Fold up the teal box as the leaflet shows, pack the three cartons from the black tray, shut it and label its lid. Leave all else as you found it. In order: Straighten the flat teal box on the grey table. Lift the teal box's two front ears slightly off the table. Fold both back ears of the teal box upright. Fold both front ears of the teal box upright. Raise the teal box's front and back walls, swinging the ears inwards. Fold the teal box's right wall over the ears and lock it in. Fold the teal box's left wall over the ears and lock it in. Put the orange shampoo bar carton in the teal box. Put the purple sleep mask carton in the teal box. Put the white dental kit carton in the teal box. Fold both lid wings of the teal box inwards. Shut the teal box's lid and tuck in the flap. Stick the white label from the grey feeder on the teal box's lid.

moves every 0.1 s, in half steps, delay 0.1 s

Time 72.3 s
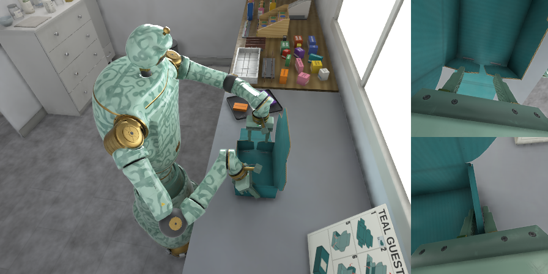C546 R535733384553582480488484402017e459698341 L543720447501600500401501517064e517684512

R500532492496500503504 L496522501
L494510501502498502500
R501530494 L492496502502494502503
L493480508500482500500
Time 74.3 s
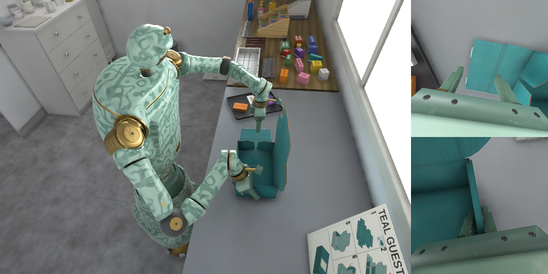C546 R535734384551584480488484402017e459698341 L548728477498600493487493401069e512678543

hold
hold
hold
L501510496
L503520493
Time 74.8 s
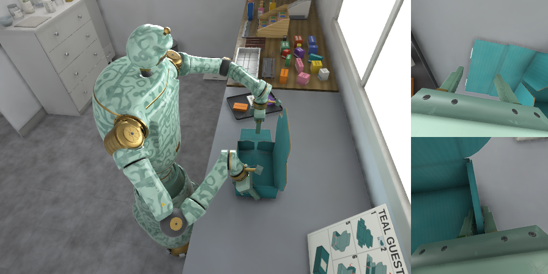C546 R535734384551584480488484402017e459698341 L548729477499600493487493401069e511679543

L503530493
L501534496
R502504498 L499530496
L499520496
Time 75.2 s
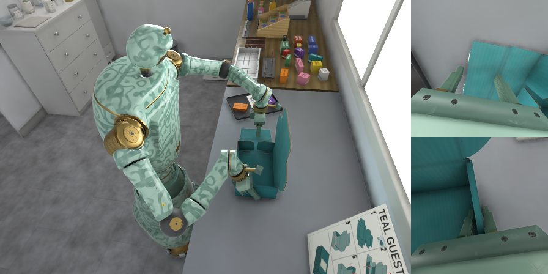C546 R535734384551584480488484402017e459698341 L548735476499600493487493401069e510682542

L498510492
L497508486
L496508482
L496508480
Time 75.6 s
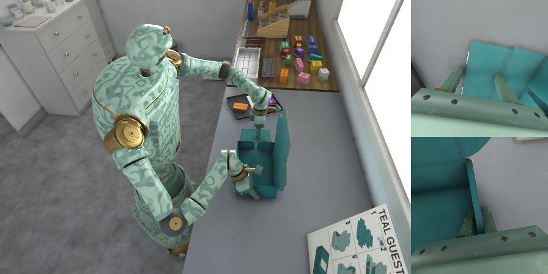C546 R535734384551583480488484402017e459698341 L548737476500600495487495401070e511683540

L496506482
L497504486494502501500
L498498490
L498490490
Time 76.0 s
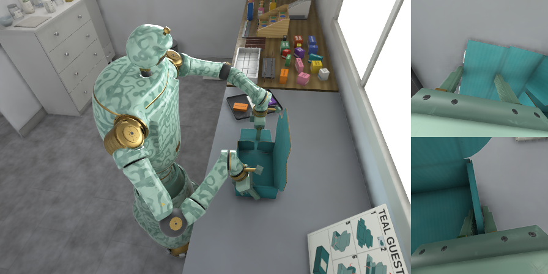C546 R535734384551584480488484402017e459698341 L548737474500600495487495401071e511683539

L498478490
L498464490
L497454486e509484496
L496450482e510482492
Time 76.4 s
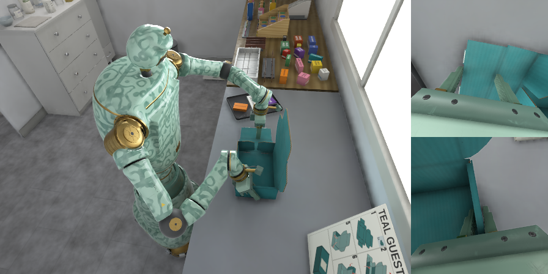C546 R535734383551584480487484402017e459698341 L548733473499600494487494401070e512681539

L495450477
L496452480500500500460
L499468516506500501460
L505486554510500500460
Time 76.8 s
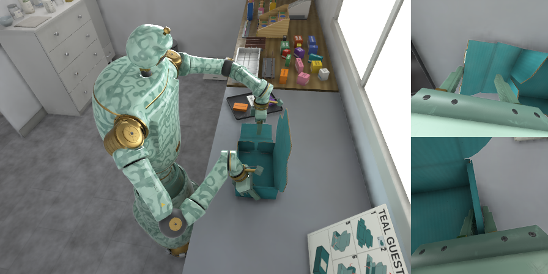C546 R535734383551584480487484402017e459698341 L548723470499600495487495401059e515676537

L510516576508500498470
L509542574
L506560550
L503564526
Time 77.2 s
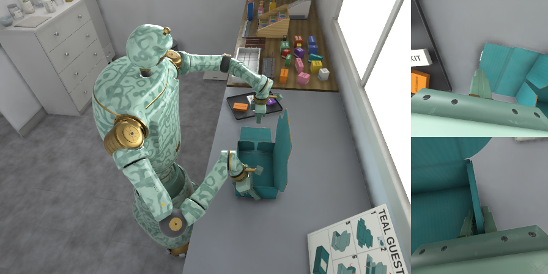C546 R535734383551584480488484402017e459698341 L549726484500600500487500401000e511676545

L501552506
L499536496
L497518486
L497506484
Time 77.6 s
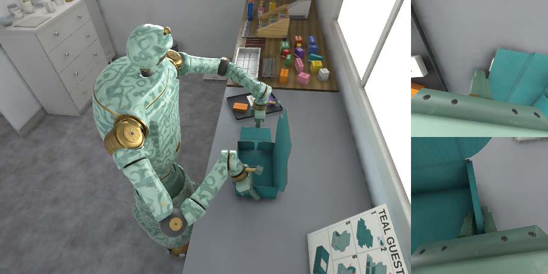C546 R535734383551584480488484402017e459698341 L550737486500600500487500401000e508681546

L499496488
L501486494
L498468492e507492496
L497452486
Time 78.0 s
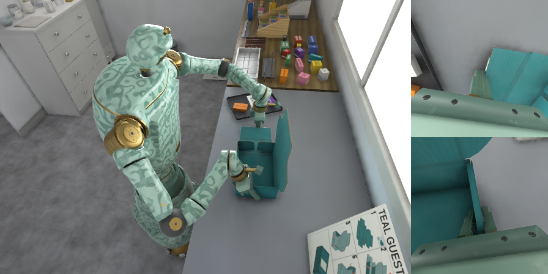C546 R535734383551584480488484402017e459698341 L549737484500600500487500401000e509681545

L495444478
L496440470
L493440458
L491442449
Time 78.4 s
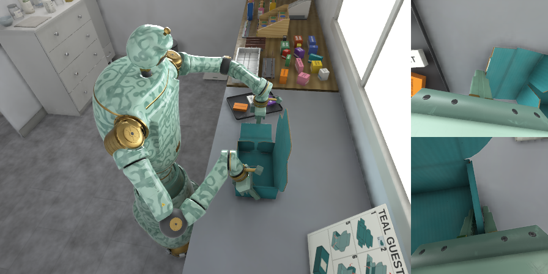C546 R535734383551584480488484402017e459698341 L549726480500600500487500401000e512676543

L492450440
L490458435
L489462429
L488466425e521480436
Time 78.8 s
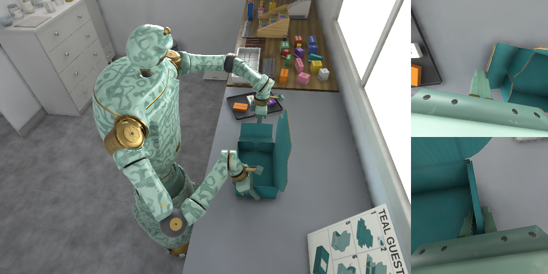C546 R535734383551584480488484402017e459698341 L547715468500600500487500401000e518669534

L491474426e517486435
L492484432500500500520e514488440
L491498439e509496445
L492510444500500500535e504508450
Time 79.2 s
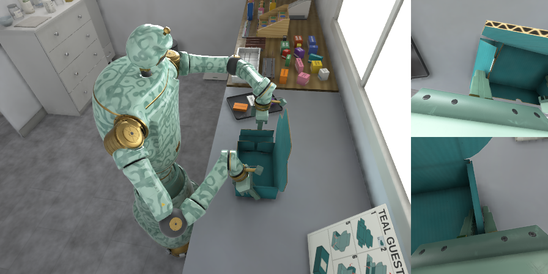C546 R535734383551584480488484402017e459698341 L545709453500600500487500401009e522665521

L493526458
L496538472498500500522
L497546484497502495500
L498546490498502488511
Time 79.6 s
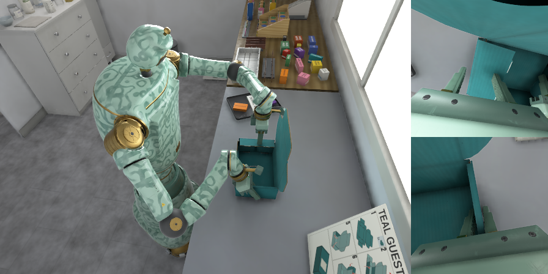C546 R535734383551584480488484402017e459698341 L544714443500600500487500401066e522668512

L498538488498500480500
L497528484499500474480
L498528490500500471500
L500530500504500469490
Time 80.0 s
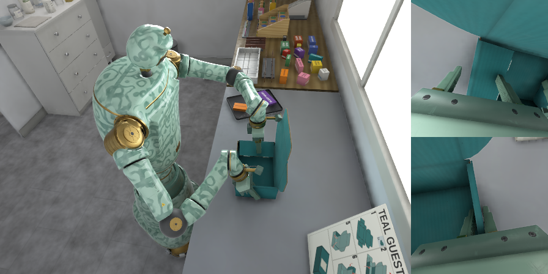C546 R535734383551584480488484402017e459698341 L543722440514599499487500401063e521675512

L502532510509502467500
L501532514513504467493
L502528518511504467500
L502520518510504471500
